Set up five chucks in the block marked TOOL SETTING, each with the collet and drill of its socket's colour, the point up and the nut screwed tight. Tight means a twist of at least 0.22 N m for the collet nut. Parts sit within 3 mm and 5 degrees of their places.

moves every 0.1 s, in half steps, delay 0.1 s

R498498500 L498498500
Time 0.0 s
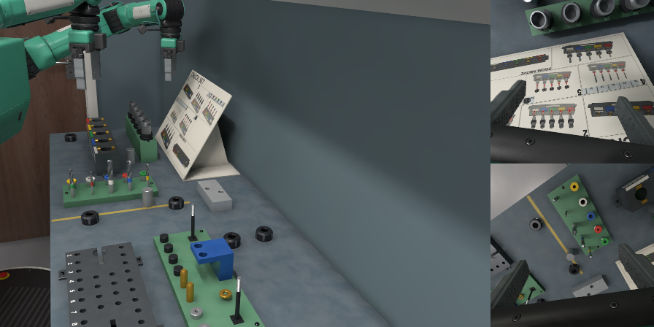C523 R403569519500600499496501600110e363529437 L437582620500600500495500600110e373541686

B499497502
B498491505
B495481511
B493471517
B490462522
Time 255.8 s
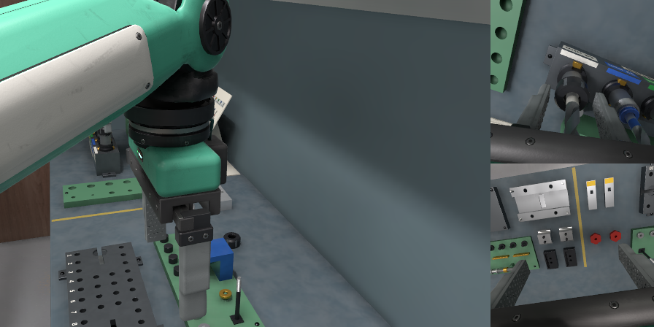C523 R486569331500600499457501590110e442534253 L393615569500600500430500571053e306545540

L498498498500390500500e506494500
L498498498500388500500
L498496498500388498500
L498496498500388500500
L498498500500390500500
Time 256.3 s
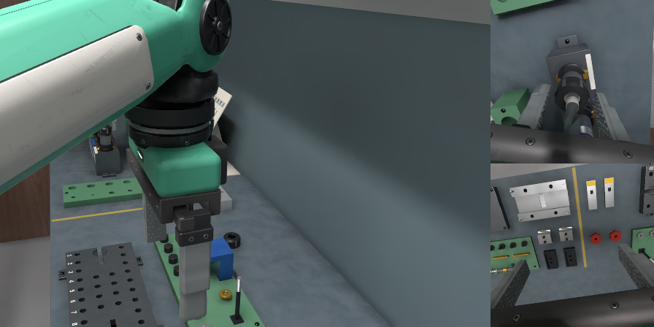C523 R486569331500600499457501590110e442534253 L393615569500600500403500477053e306545540

L500498500500390500500e506492500
L498498498500388498500
L498496498500388498500
L498498498498390500500
L500498498500388500500
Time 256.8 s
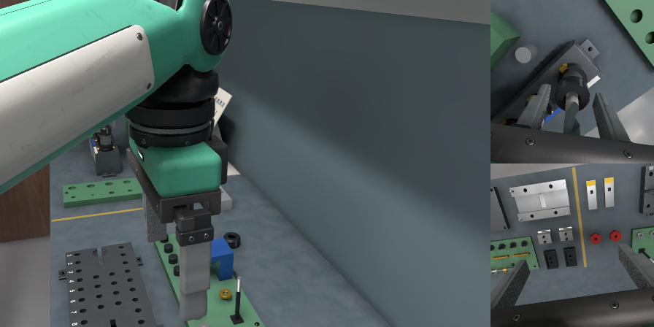C523 R486569331500600499457501590110e442534253 L393615569500600500459500409053e306545540

L498498498500388500500
L498498498500388500500e504494500
L498498500500388500500
L498496498500388500500
L498498498500390500500
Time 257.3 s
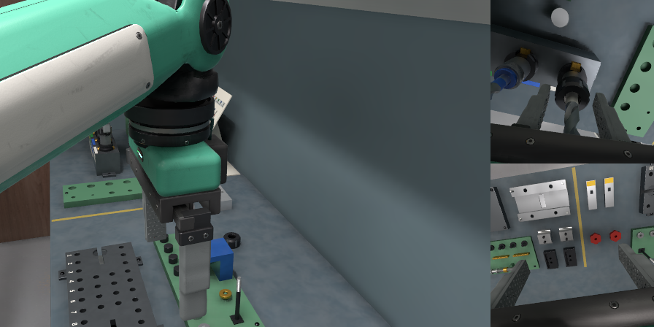C523 R486568331500600499457501590110e442534253 L393615569500600500557500418053e306545540

L498498498500388500500
L498498500500388500500e506494500
L498498500500388500500
L500496498500388500500
L498498496500388500500
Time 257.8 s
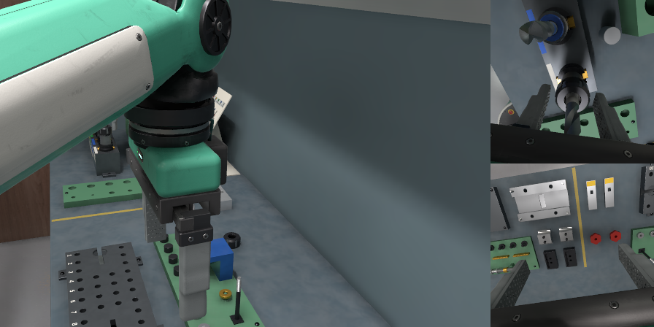C523 R486569331500600499457501590110e442534253 L393615569500600500599500517053e306545540

L498498498500388500500
L498498500500388500500e504494500
L498498500500388500500
L500496498500388500500
L498498498498398500500
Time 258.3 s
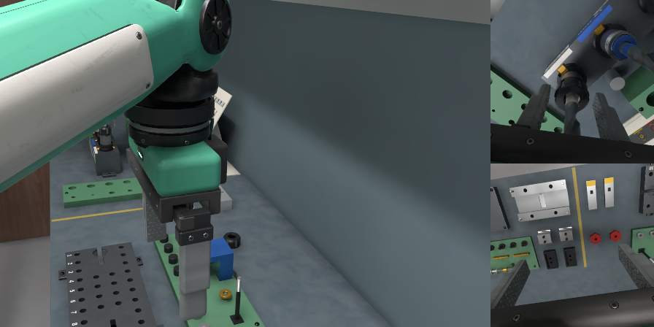C523 R486568331500600499457501590110e442534253 L393614569500600501546499589053e306544540

L498498498500434498500
L498498498500476500500
L498498498500496500500
hold
L498498498500500500460
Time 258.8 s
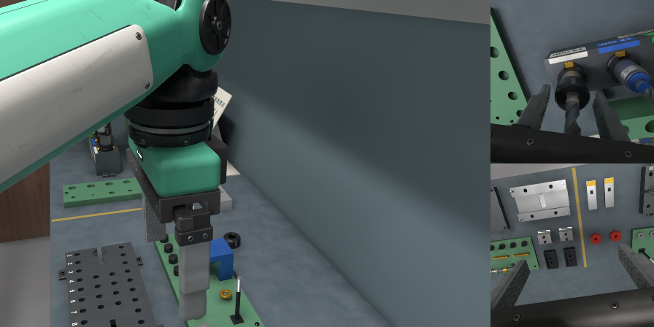C523 R486568331500600499457501590110e442534253 L393614569500600500498500600053e306545540

L498498498500500500460
L498498498500500500460
L498498498500502500490
L498498498500508500490
L498498498500546500490e506492500
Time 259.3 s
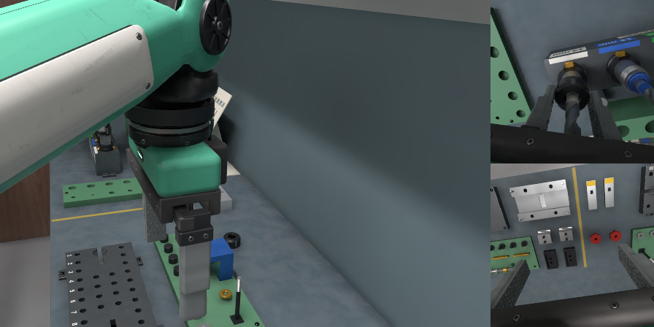C523 R486569331500600499457501590110e442534253 L393615569500600500499500600041e306545540

L498498498500586500500
L498498498500606500500
L498498498500612500500
L498498498500612500500
L498498498500612500500e504496500
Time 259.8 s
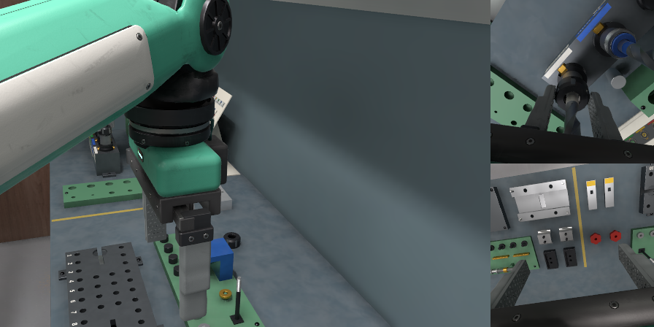C523 R486568331500600499457501590110e442534253 L393615569500600500573500569041e306545540

L498498498500612500500
L498498498500614500500
L498498498500614498500
L498498498500612498500
L498498498500612500500e504496500
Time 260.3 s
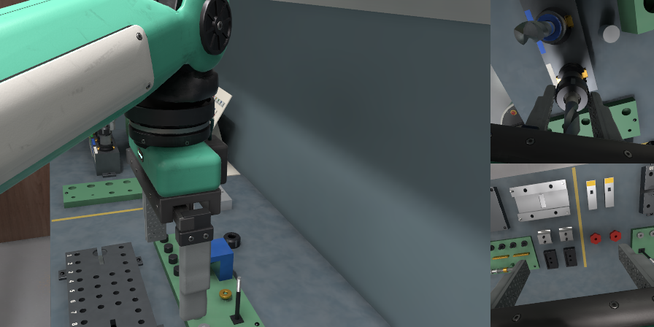C523 R486569331500600499457501590110e442534253 L393615569500600500599500483041e306545540

L498498498502612500500
L498498498500612498500
L498498498500612498500
L498498498500614500500e504496500
L498498498500612500500
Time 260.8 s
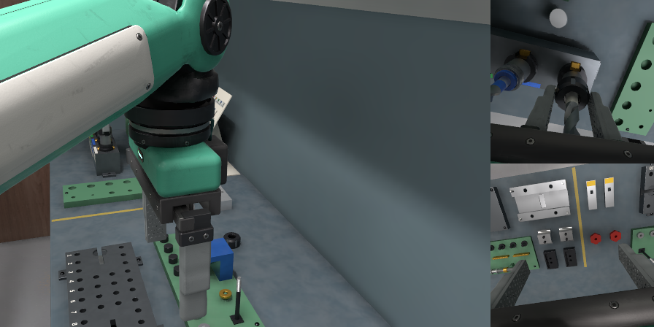C523 R486569331500600499457501590110e442534253 L393615569500600500536500407041e306545540

L498498498500612500500
L498498498500612500500
L498498498500612500500e506494500
L498498500500610500500
L498498500500612500500
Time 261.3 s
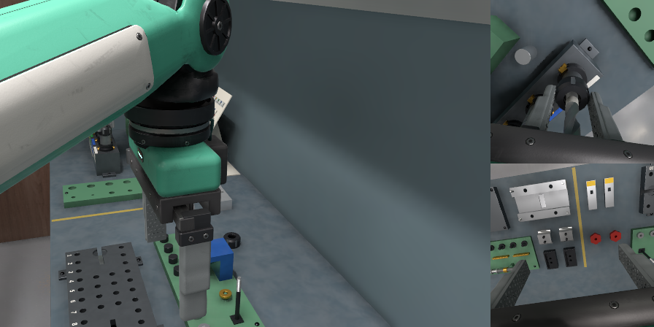C523 R486569331500600499457501590110e442534253 L393615569500600500439500420041e306545540

L498498500502612500500
L498498500502612500500
L498498500500612500500
L498498500500612500500e504496500
L498498500500612500500
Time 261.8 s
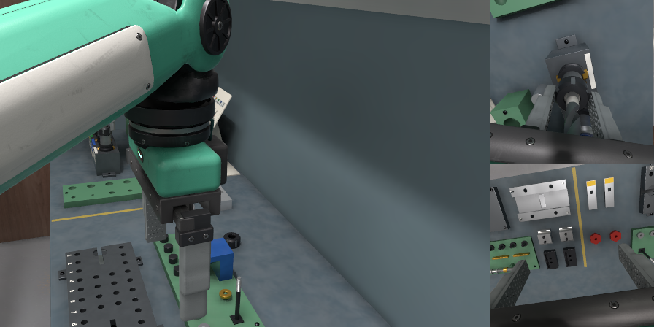C523 R486569331500600499457501590110e442534253 L393615569500600500402500520041e306545540

L498498500502614498500
L498498498502606498500
L498498498500566500500
hold
L498498498500504500500
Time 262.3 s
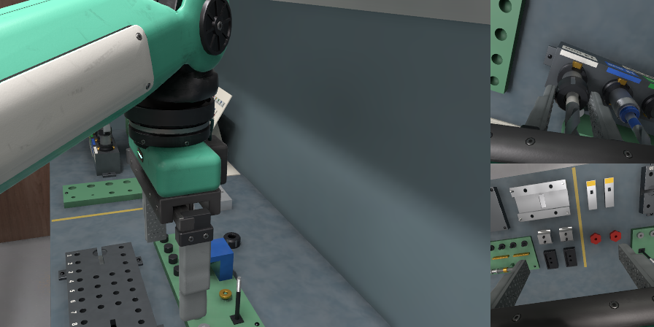C523 R486569331500600499457501590110e442534253 L393615569500600500447500585041e306546540

hold
L498498500500500500512
hold
hold
hold
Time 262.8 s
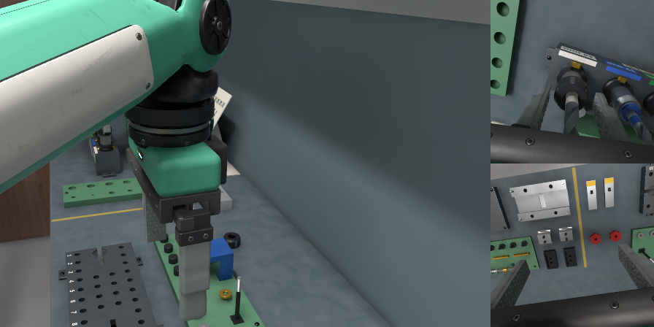C523 R486569331500600499457501590110e442534253 L393615569500600500448500585053e306546540

L500498498500494500500
L500498498500456500500e506492500
L498498498500416500500
L498496498500398500500
L498498498500396500500
L498498498500394500500
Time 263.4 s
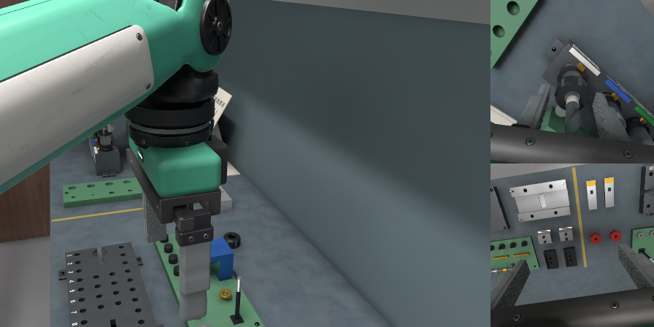C523 R486569331500600499457501590110e442534253 L393615569499600500409499541053e306545540

L498498498500392500500e504496500
L498498498500392498500
L500496500500394498500
L498498498500396500500
L498498498500394500500e506492500
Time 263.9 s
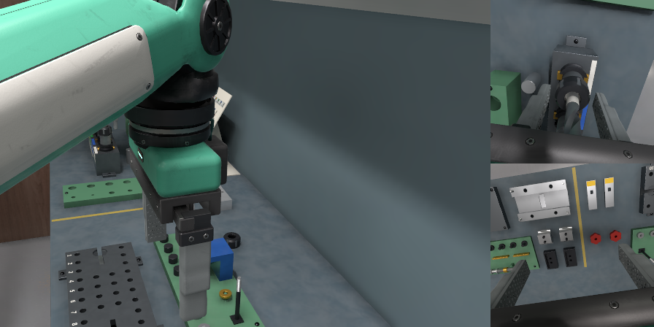C523 R486569331500600499457501590110e442534253 L393615569500600500410500456053e306545540

L498498498500394500500
L498496498500394500500
L498498498500394500500
L498498500500394500500
L498498500500392500500
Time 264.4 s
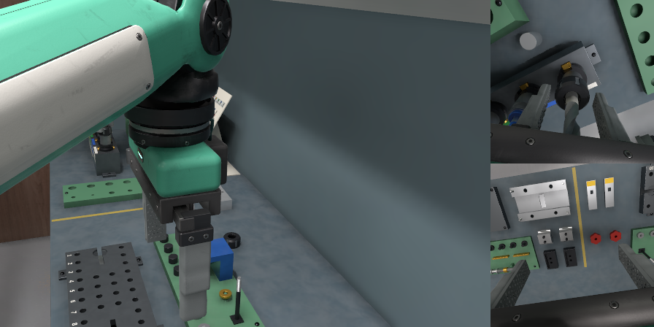C523 R486569331500600499457501590110e442534253 L393615569500600500496500400053e306545540

L498498498500392500500e504496500
L498498498500392500500
L500498498500394500500
L498498498500394500500
L498498498500394500500e504494500
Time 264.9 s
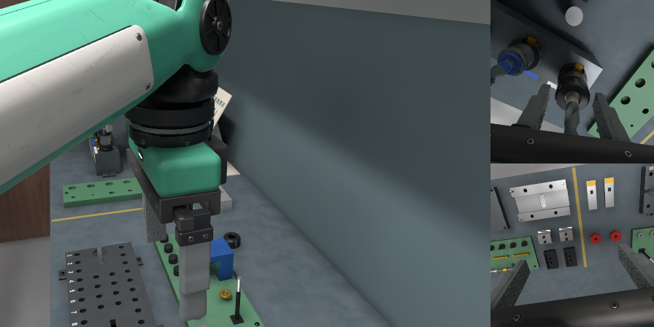C523 R486569331500600499457501590110e442534253 L393615569499600500575500434053e306545540

L498498498500394500500
L500496498500394500500
L498498498500394500500
L498498500500394500500
L498498500500392500500e504496500
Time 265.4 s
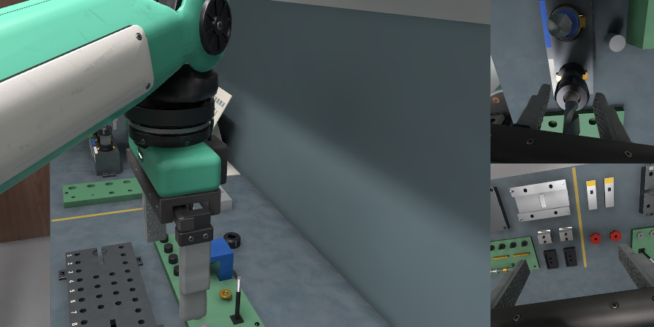C523 R486569331500600499457501590110e442534253 L393615569500600500597500524053e306545540

L498498498500392500500
L498496498500394500500
L498498498500402500500
L498498498500438500500
hold
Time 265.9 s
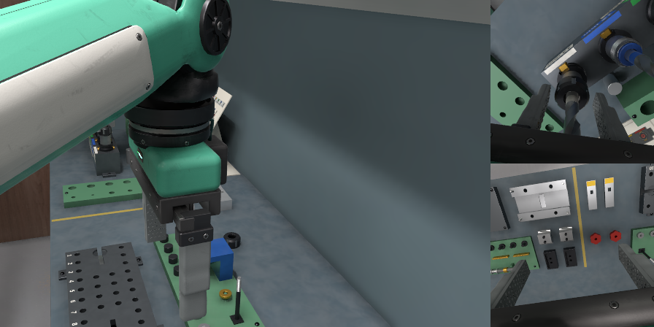C523 R486569331500600499457501590110e442534253 L393615569500600500529500596053e306545540

L498498498500496500500
hold
hold
L500498500500502500460
L500498500500500500460
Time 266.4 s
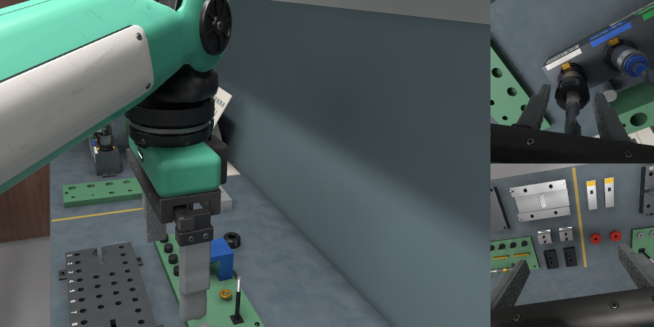C523 R486569331500600499457501590110e442534253 L393615569500600500525500597053e306545540

L498498498500500500460
L498498498500500500490
L498498498500508500490
L498498498500544500490e504492500
L498498498500584500500
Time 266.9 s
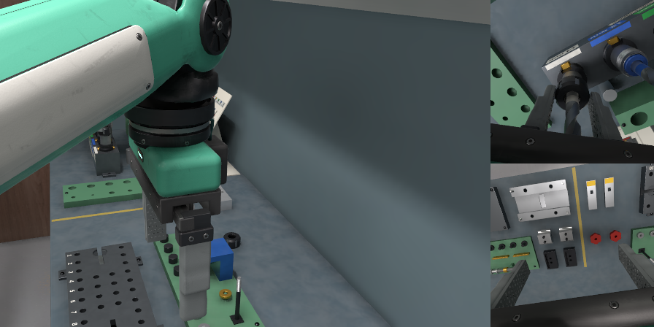C523 R486569331500600499457501590110e442534253 L393615569500600501527500596041e306545540

L498498498500602500500
L498498500500608500500
L498498500500608500500
L498498498500608500500e504496500
L498498498500608500500
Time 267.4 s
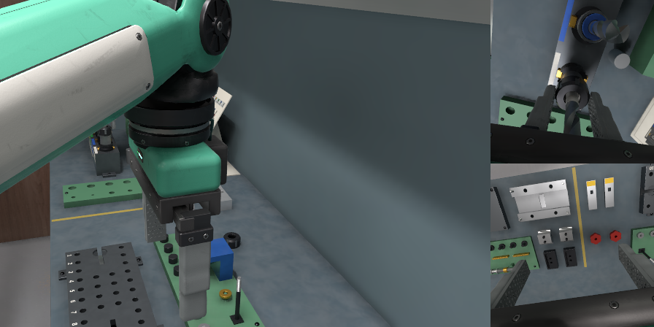C523 R486569331500600499457501590110e442534253 L393615569500600500591500540041e306545540

L498498500500606500500
L498498500500606500500
L498498500502608500500
L498498500502610498500e504496500
L498498500500608498500
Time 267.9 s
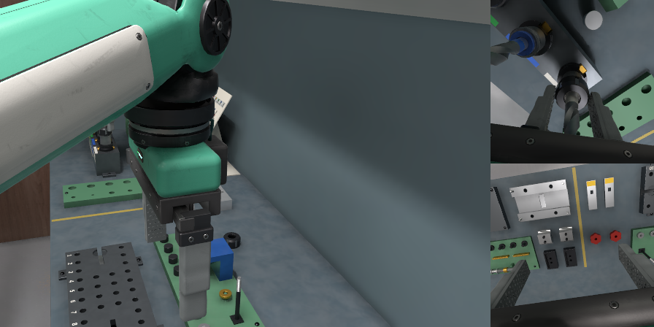C523 R486569331500600499457501590110e442534253 L393615569500600500578500438041e306545540

L498498498500608500500
L498498498502606500500
L498498500500606500500
L498498500500608500500e504496500
L498498498502606500500
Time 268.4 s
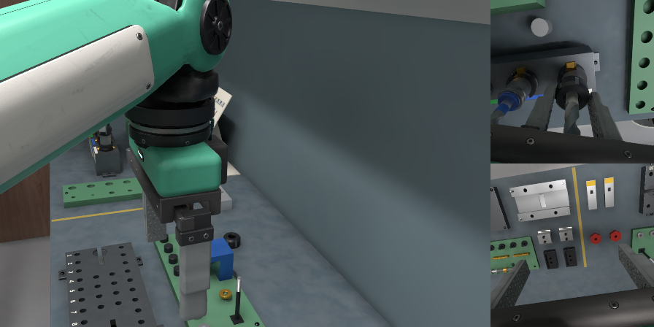C523 R486568331500600499457501590110e442534253 L393615569500600500491500400041e306545540

L498498498500608500500
L498498500500608500500
L498498498500608498500
L498498498500608498500e504496500
L498498500502602500500
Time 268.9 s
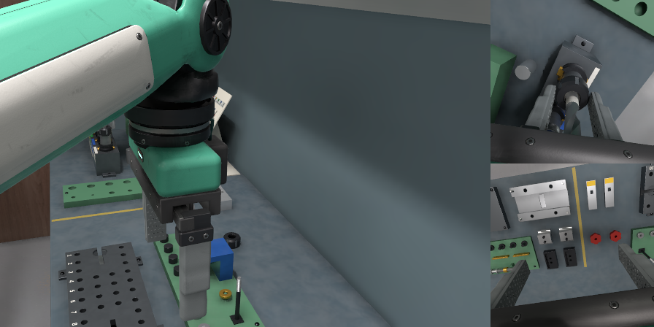C523 R486569331500600499457501590110e442534253 L393615569500600500412500452041e306545540

L498498500502576500500
L498498498500548500500
L498498498500534500500
L498498498500530500500
L498498498500522498500
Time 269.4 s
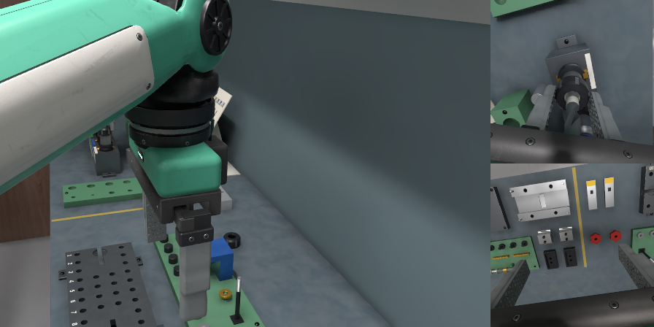C523 R486569331500600499457501590110e442534253 L393615569499600500400499506041e306545540

L498498498500516498500
L498498498500512500500
L498498498500510500500
L498498498500510500500
L498498498500512498500
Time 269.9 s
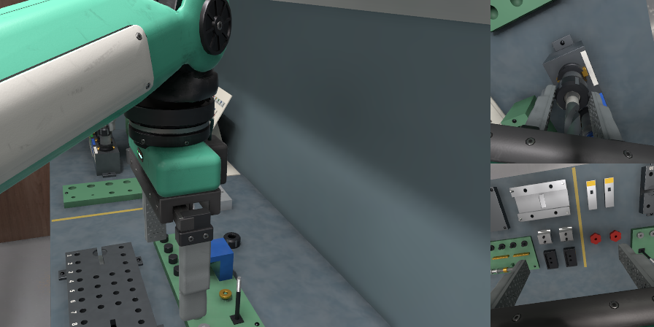C523 R486569331500600499457501590110e442534253 L393615569500600500402499519041e306545540

L498498498500518498500
L498498498500526500500
L498498498500496500500
hold
hold
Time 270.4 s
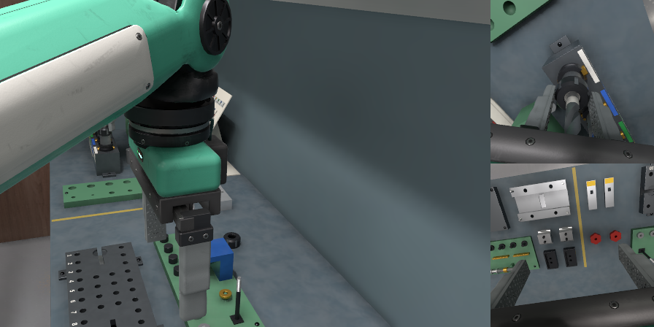C523 R486569331500600499457501590110e442534253 L393615569500600500404500527041e306546540

hold
hold
L498498500500510500500
L498498500500522500500
L498498498500528500500
L498498498500530500500
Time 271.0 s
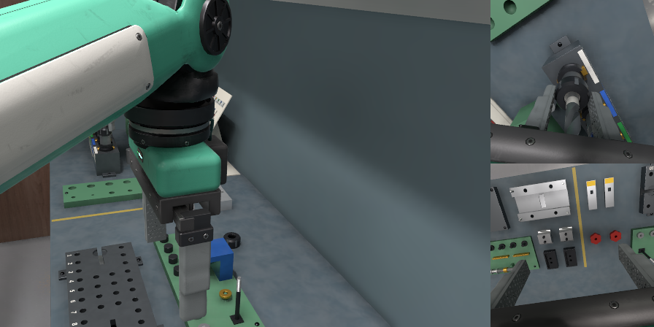C523 R486569331500600499457501590110e442534253 L393615569500600500405500532041e306546540

L498498498500530500500
L498498500500528500500
L498498500500522500500
L498498498500514500500
L498498498502512498500
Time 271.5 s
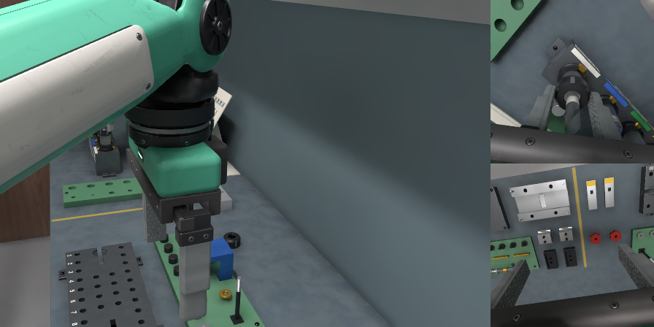C523 R486569331500600499457501590110e442534253 L393615569500600500415500552041e306546540

L498498498502510498500
L498498498500510500500
L498498498500508500500
L498498498500506500500
hold
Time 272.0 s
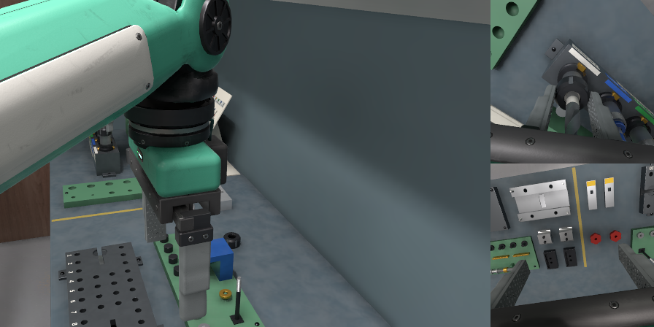C523 R486569331500600499457501590110e442534253 L393615569500600501419500559040e305546540

hold
L498498500500502500520
hold
hold
hold
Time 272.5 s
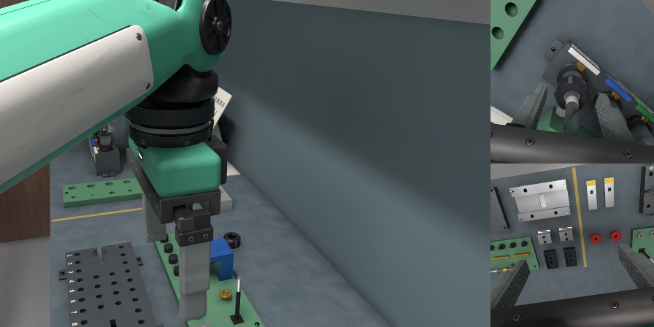C523 R486569331500600499457501590110e442534253 L393615569500600501420500560060e305546540

L500496498500502500500
hold
L498492498
L498482498
L498466498
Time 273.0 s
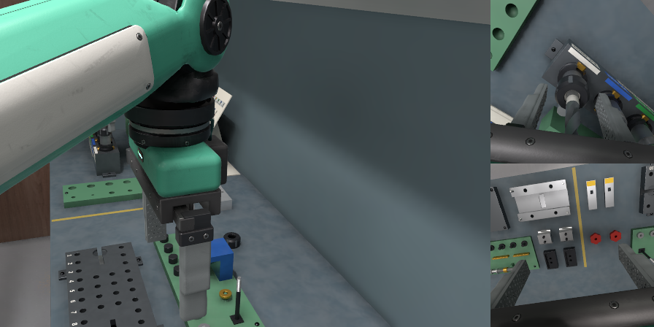C523 R486569331500600499457501590110e442534253 L393614569500600501420500560060e306546540

L498436498
L498410498500498500500e500478498
L500398496
L506406490500498500500
L522438472
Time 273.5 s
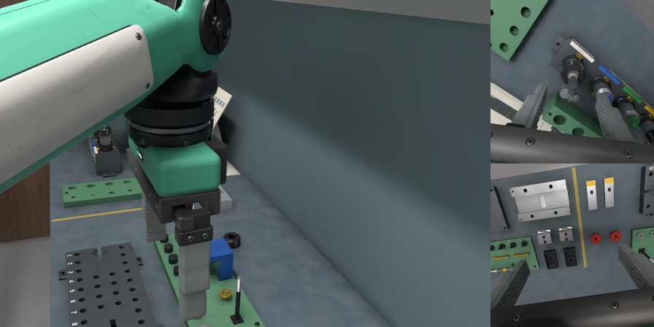C523 R486569331500600499457501590110e442534253 L394594569500600501420500560060e305543539

L544470456500498502500
L562498440500498502500
L574516426500498500500
L580522420
L580524420500498500500e580484502
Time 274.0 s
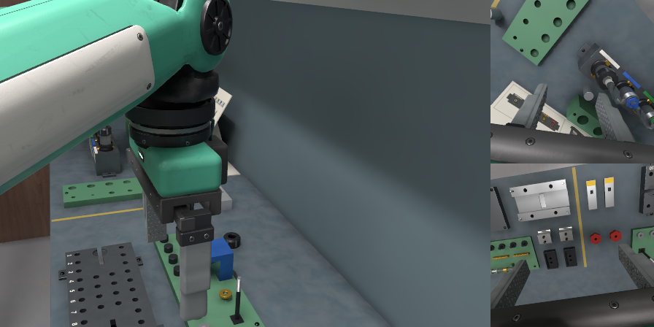C523 R486569331500600499457501590110e442534253 L409591555500600501419499558060e315539541

L580524422e582482498
L578522422500498498500e582484494
L578524420498498498500
L578522422498498498500
L580524422500498498500
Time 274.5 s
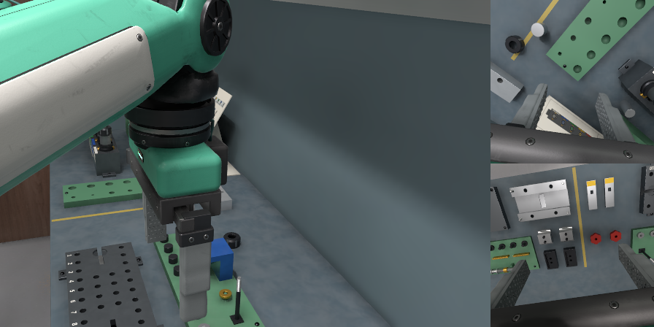C523 R486569331500600499457501590110e442534253 L431598534500600500418499557060e336535540

L578522424500498498500
L578522422500498500500e596500472
L578522422500498500500e596498466
L578522420e598502460
L578524422500498498500e596508456
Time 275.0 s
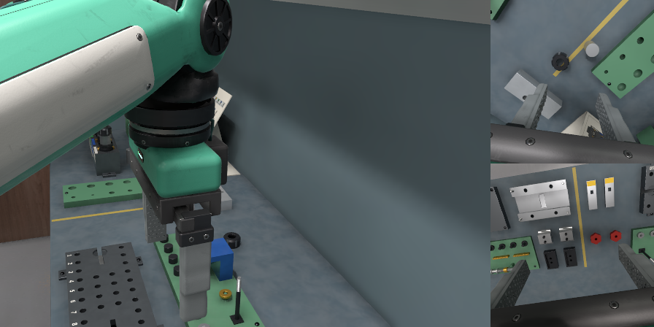C523 R486569331500600499457501590110e442534253 L455605512499600501416499555060e366535532

L578524424
L578524424500498498500
L578524424
L578522422498498498500
L578522422498496500500
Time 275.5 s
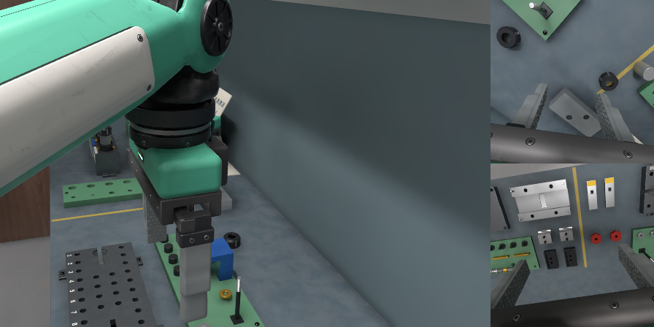C523 R486569331500600499457501590110e442534252 L478611492500600501415500553060e389539518

L576524424
L574526428
L566532436500498498500
L548548452
L530568470500498498500e538540446
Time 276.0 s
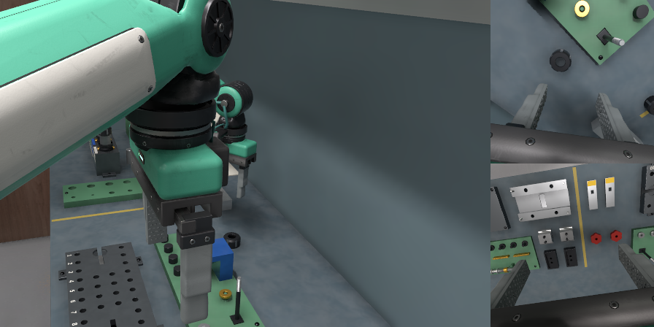C523 R487569331500600499457501590110e442534252 L495619476499600500414499551060e406545502

L512576488e520542466
L502568498500498498500
L498550502
L498528502
L496512500
